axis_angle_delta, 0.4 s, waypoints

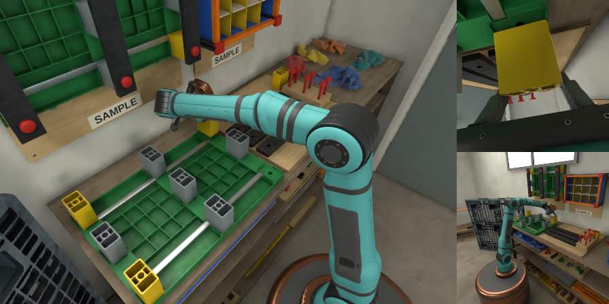R 799 -31 125, 10 -78 -62, 99 13 0, 76. Camera 88 510 788, 53 -48 -70, -67 -74 1

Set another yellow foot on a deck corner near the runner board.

position: -0.1 0.5 -0.2; rotation: 0.20 0.22 -0.96 1.5; gripper: 6.9
